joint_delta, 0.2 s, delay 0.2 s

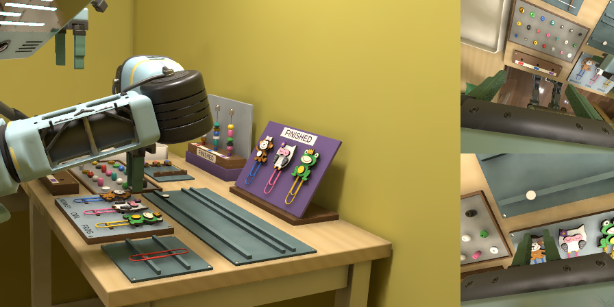R joints 145 24 -93 106 -73 90 -93, 472 -61 33, 0 -1 -100, -10 -99 0, 22. L joints 168 38 -84 96 128 -115 68, 425 193 264, 0 0 -100, 0 -100 0, 110. Torso joints 235. Base. Camera -38 -1115 346, 57 80 -20, 82 -57 5

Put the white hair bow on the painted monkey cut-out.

R496485501495496495509496 B500500500
